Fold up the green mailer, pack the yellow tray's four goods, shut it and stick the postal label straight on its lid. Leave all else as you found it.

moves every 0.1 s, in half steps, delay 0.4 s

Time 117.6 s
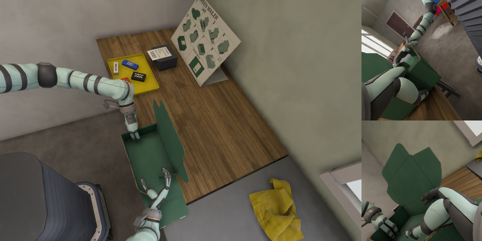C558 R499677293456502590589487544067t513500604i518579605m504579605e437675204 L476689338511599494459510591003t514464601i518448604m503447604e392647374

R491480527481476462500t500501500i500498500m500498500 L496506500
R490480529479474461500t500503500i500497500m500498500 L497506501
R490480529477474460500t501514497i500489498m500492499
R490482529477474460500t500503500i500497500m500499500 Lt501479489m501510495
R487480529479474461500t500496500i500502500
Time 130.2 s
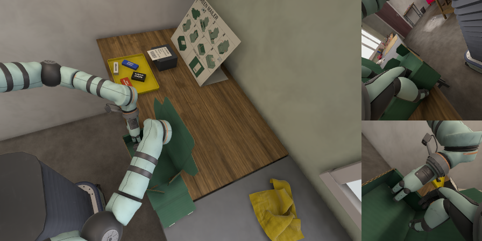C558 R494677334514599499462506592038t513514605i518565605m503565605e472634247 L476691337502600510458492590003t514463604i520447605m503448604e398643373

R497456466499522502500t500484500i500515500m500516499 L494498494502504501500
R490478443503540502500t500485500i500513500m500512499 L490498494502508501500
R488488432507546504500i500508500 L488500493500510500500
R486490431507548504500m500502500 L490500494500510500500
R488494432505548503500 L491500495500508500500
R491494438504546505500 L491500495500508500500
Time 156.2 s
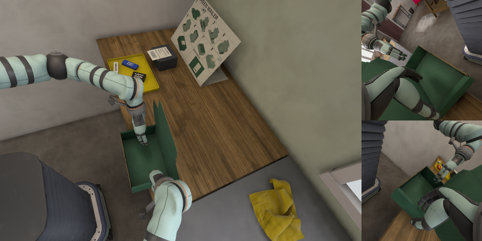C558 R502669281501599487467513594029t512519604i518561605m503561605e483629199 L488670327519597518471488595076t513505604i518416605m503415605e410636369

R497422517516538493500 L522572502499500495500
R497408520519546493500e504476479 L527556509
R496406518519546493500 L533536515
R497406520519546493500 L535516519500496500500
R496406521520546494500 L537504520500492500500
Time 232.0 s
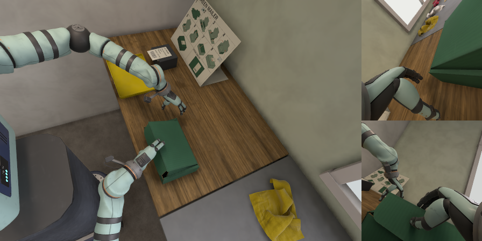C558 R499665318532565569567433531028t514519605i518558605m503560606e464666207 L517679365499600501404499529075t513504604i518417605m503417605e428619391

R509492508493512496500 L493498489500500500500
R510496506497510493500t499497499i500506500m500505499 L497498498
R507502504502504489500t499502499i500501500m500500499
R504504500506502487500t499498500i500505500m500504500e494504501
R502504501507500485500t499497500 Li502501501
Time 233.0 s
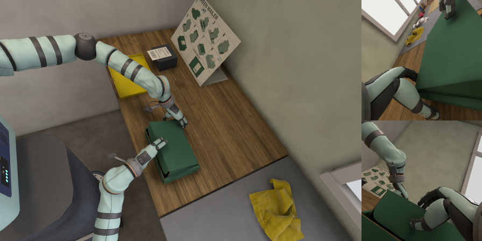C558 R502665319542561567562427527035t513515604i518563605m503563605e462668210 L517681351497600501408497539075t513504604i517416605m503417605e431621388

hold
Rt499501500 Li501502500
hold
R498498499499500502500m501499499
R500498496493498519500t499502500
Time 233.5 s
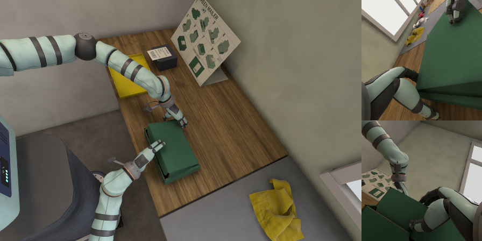C558 R501669318547554569556421524039t513513604i518564605m503565605e457671209 L517681351497600501408497539075t513504604i518417605m503417605e431621388

R501498491483496539500e546472493 Li501500500
R498500492483494543500m500498500e553468495
R493502496486494538500t500501500
R490504496487496537500t501500500 Li499499500
R490506496488498535500
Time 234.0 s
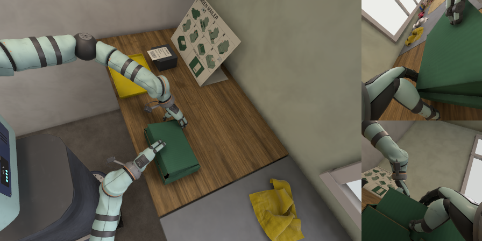C558 R500669318540562567564428528039t512513604i518564605m504566605e458670208 L517681351497600501408497539074t513504604i518418605m503417605e431621388

R490508496489498533500m500497500
R493510496490498531500
R495512497493498526500m499497500e521484504
R497514498495500520500e518486502
R497512498498500515500e509492501 L505496508
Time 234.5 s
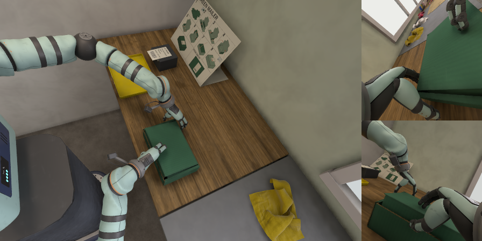C558 R498672316512580559583459538038t513514604i518564605m504565605e468664208 L517681351497600501408497539075t513504604i518417605m503417605e431621388

R497510498501498510500e502498497 L513496517
L509496512
R498502499 L501498506
hold
hold
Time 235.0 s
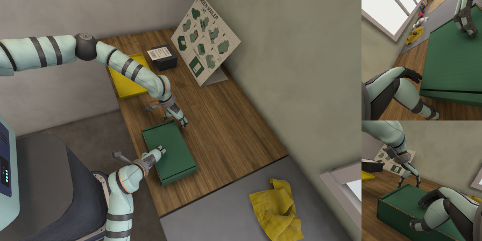C558 R497676315494583556589479541037t513514604i518564605m503564605e472661209 L519681353497600501408496539075t513504604i518417605m503417605e432621387

Rm500499501
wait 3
Rm499500500
hold
hold
R500478500 L486490534499488497500t500494500i500505500m500505500e482488522
R500456500 L476484563500474493500t500488500i500511500m500510500
R497464501 L474484554502462489500t500487500i500512500m500512500
L474486531500454488500t500488500i500511500m500512500
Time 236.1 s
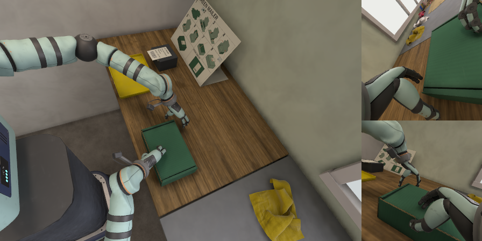C558 R497676315494583556589479541037t513514604i518564605m504564605e472661208 L519681354497600501408497539075t513504604i518417605m503417605e432621387

Rm500501500 L477486519500450488500t500487500i500512500m500512500
R498496499 L478486517501450487500t500488500i500512500m500512500
L476486523502452482500t500490500i500511500m500511500
L471488532501452479500t500497500i500506500m500506500
L462488542504456474500t500497500i500504500m500504500
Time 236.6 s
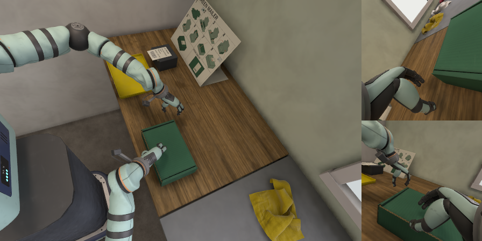C558 R497670315494583556589479541037t513514604i518564605m503564605e474659209 L513678366506600502400505503042t513488604i518433605m503433606e422618396

L455488554508462467500t500499499m500502499
L447490571514474462500t501490498i500508498m500504499
L441492581519486458500t500499500i500501500m500501500e409522529
L437496588522492457500t500494499i500504499m500503500e404516526
L437498588521496459500t500502501i500496501m500499500e407514518
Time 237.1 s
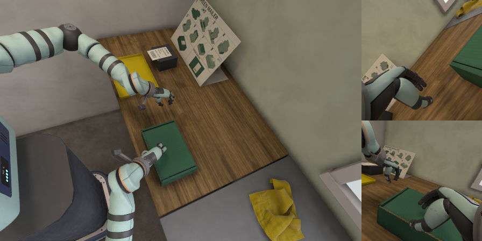C558 R497670315494583556589479541037t513514604i518564605m503565605e474659209 L505675377526596512412528463022t513479604i518444606m503444605e410625402

L441498588518498464500t500502501e417506513
L445500590515498472500e429498508
L449502595512498481500i500499500e442490507
L452500597507498488500e454482507
L454500598505498491500e464480506
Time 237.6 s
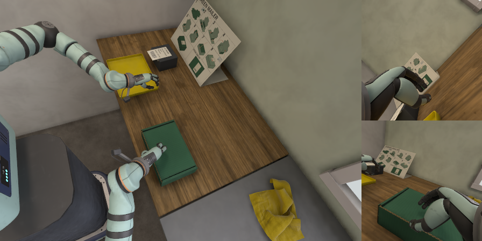C558 R497670316494583556589479541037t513514604i518564605m503565605e474659209 L491673399556578529431563464015t513474604i518447605m503446605e389629407

L458500599504498493500e472484504
L466500594503498495500e485490502
L474502588502498497500
L494506574
L511510558
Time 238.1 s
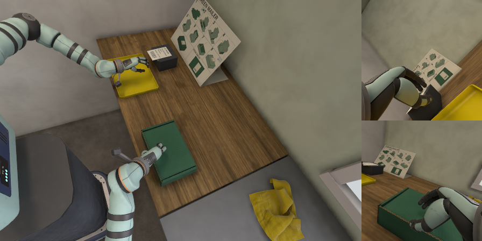C558 R497670316494583556589479541037t513514604i518564605m503565605e474659209 L478673426566566535442575469019t513477605i518445605m503445605e373624410

L512506531
hold
hold
hold
hold
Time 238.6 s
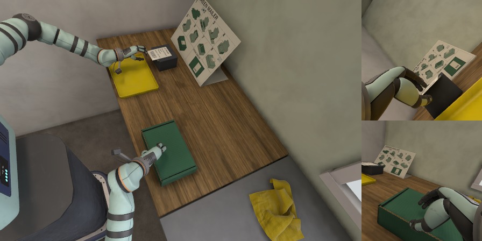C558 R497670316494583555589479541037t513514604i518564605m503565605e474659210 L476676447567565536443576469019t513477605i518445605m503445605e374625409

hold
L501496498
hold
L500494496
hold
hold
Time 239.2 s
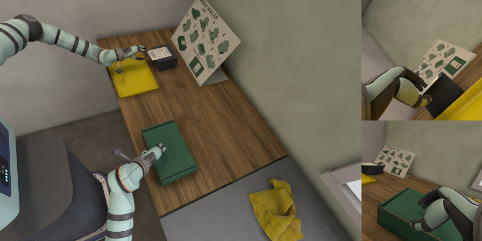C558 R497670316494583555589479541037t513514604i518564605m503565605e474659210 L476676447567565537443576469019t513477605i518445605m503445605e374626409

hold
L515496507
L531496514
L536496515
L529496513
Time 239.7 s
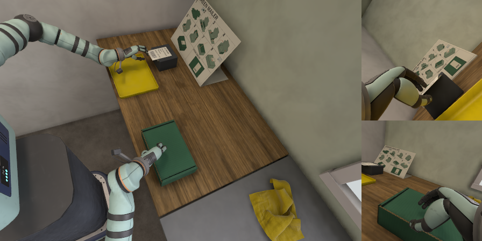C558 R497670316494583556589479541037t513514604i518564605m503565605e474659210 L477676447567565537443576469019t513477605i518445605m503445605e374625409

L515496507
hold
hold
hold
hold
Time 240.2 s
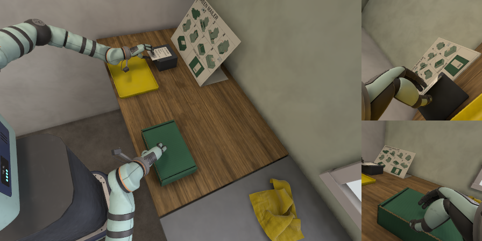C558 R497670316494583555589479541037t513514604i518564605m503565605e474659210 L484676451567565536443576469019t513477605i518445605m503445605e380628408

Rt500505500i500495500m501494500 Lt500494500i500505500m500504500
Rt500511500i500489500m501489500
Rt500512500i500489500m500488500 Lt500494500i500505500m500504500
Rt500504499i499498499m500499499 Lt500495500i500506500m500505500
Rt500499500i500499500m500498500 Lt500495500i500505500
Rt500498500 Lt500495500i500506500m500505500
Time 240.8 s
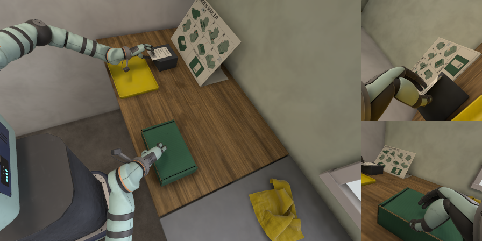C558 R497670316494583556589479541032t513517604i518561605m503562605e474659210 L484676451567565537443576469015t513474605i518447605m503447605e381629408

Rt500503500i500497500m500497500 Lt500499499i500501499m500505500
Rt500501500i500499500 Lt500496499i500503499m500501500
Rt500501500 Lt501491497i499505498m500501499
Rt500504499i500497499m500498499 Lt501487496i499507498m500502498
Rt500499500i500501500m499500500 Li499507497m500503498
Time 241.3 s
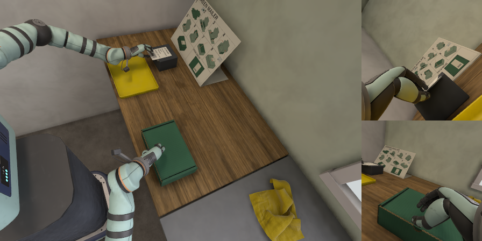C558 R497670316494583556589479541019t513523604i518555605m504554605e474659210 L484675451567565537444576469004t513469605i518453606m503452606e381628408

Rt500503500i500498500m500499500 Lm500504498
Rt501506498i500496499m500498499 Lt501491497i500508497
Rt501509498i499494499m500497499 Lt501492497m501505498
Rt500498500i500502500m500501500 L500500500500500500500
Rt500500501i500501500m500500501
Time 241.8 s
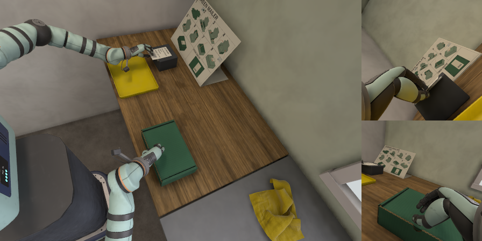C558 R497670315494583556589479541014t513526604i518553605m503552605e474659210 L484675451567564537444577469001t513466604i517454606m503452605e381629408

R512494491496498502500t499495502i500503501m500502501 L501492498
R538488481492492509500t499500500i500499500m501500500 L501480498
R554482472490488513500t499498501i500501501m500501500 L504464500
R558480467487486513500 L508450502e501468510
R556480466487486513500 L506436501e500460512
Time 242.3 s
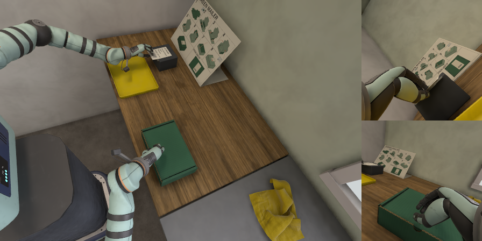C558 R497670315494583555589480541009t513529604i518551604m503551605e476658209 L484675451567564537444577469000t513466604i518454605m504453605e381628408

R557480469487486513500 L506430501e496460510
R557480469487486513500 L503422499e495458509
R557480469487488513500 L502420497e493454507
R557480469487488513500 L505432473501502498500e490460505
R557482469487486513500 L507460431503502495500e493478503
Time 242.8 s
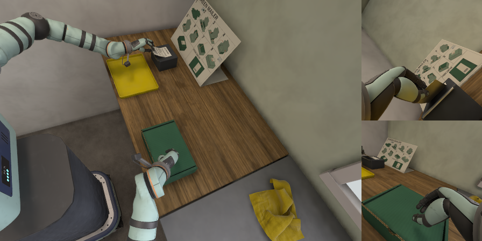C558 R510667309479587545585494552012t512527605i518552605m503552605e486644204 L486666452567564537444576469000t513464604i518456605m504455604e380622410

R542486477491490511500 L510482403504502493500e497496501
R518492490 L510494391502502492500e506512499
R502496497 L508502388502502492500e511524497
L508500388504502493500e517530496
L509502386504504493500e523538493
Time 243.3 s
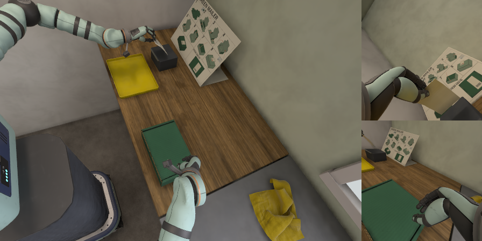C558 R527662299462588530577512563012t512527605i518552605m503552605e494629205 L488648443569562537445578471000t513464604i518456605m504455604e377611412

L511502387505504491500e530546490
L511502387504502490500e534552486
L509502386502502492500e539558482
L508502388504502493500e542560477
L510502389504502493500e548564468
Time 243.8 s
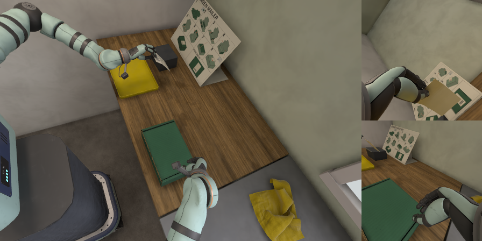C558 R528661299461587528576514563012t512527605i518552605m503552605e494629205 L491649412573556538450583474000t513464604i518456605m504455604e381619411

L510500389502504492500e550564460
L508502388504504490500e552564454
L508504388505502491500e556562447
L510502389504502493500e555558440
L511502390504504493500e554554435
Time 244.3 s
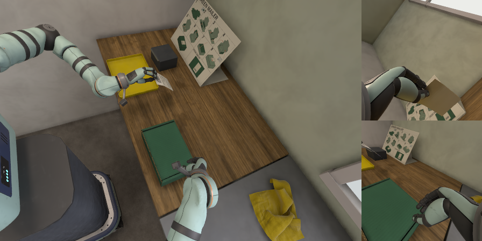C558 R528661299461587528576514563012t512527605i518552605m503552605e494629205 L494650381578550539456587478000t513464604i518456605m504455604e393636403

L510502391502504492500e553548429
L513504395501502494500e552540426
L518504401503502495500e552530424
L524508407e549524424
L527510413e546516425
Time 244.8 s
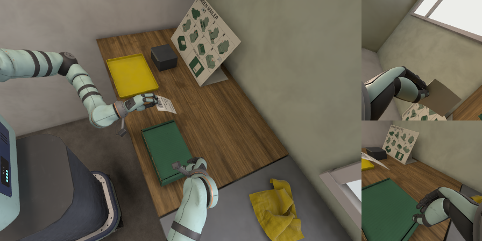C558 R528661299461587528576514563012t512527605i518552605m503552605e494629205 L497651350582542539462591482000t513464604i518456605m504455604e408653386

L531510418e542510425
L533510419e540504424
L525506440
L510500473
hold
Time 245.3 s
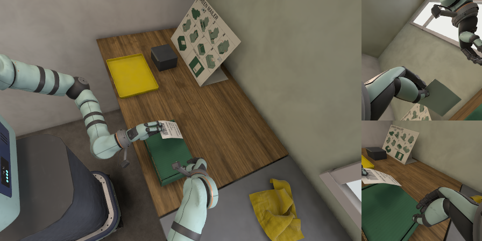C558 R528661298461587529576514563012t512527605i518552605m503552605e494629205 L504654323583539539465592484000t513464604i518456605m504455604e421659364

hold
L498498503
hold
hold
L496498502
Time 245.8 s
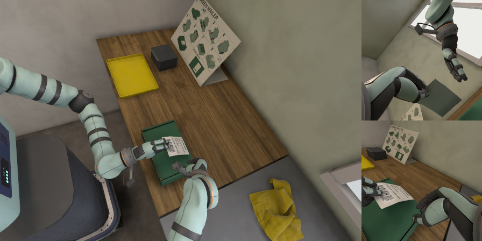C558 R528661298461587529576514563012t512527605i518552605m503552605e494629205 L509655313583539539464592484000t513464604i518456605m504455604e424659356

L497498505
hold
hold
hold
L493508500496496500500
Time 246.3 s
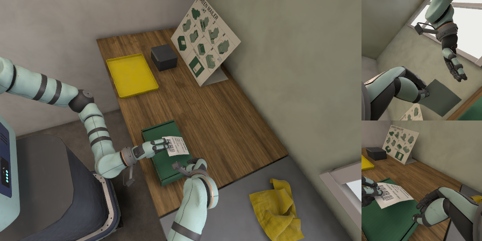C558 R528661298461587529576514563012t512527605i518552605m503552605e494629205 L509656313583539539464592484000t513464604i518456605m504455604e424659356

L491520499493494500500
L493522500496496500500
L493520500
L489522498498498503500
R494498506 L484526495498500508500
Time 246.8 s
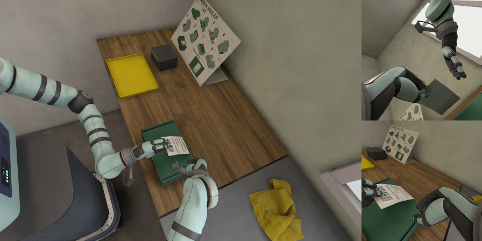C558 R528661298461587529576514563012t512527605i518552605m503552605e494629205 L508658313582541539464591480000t513464604i518456605m504455604e423661355

R484508526 L483528494496500510500
R473518547 L483528494495500509500e491508495
R469522558 L486526496495500509500
R468524560 L492520498496500507500
R469524558 L494516499497500505500
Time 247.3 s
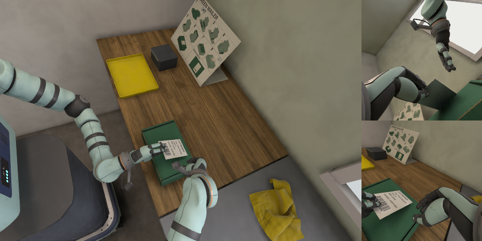C558 R527663301461587528576514563012t512527605i518552605m503552605e494630207 L505666312580545539461589478000t513464604i518456605m504455604e419664352

R472524553 L496510500
R480520532 L496504500499500502500
R491516511
R497516501
R498516499
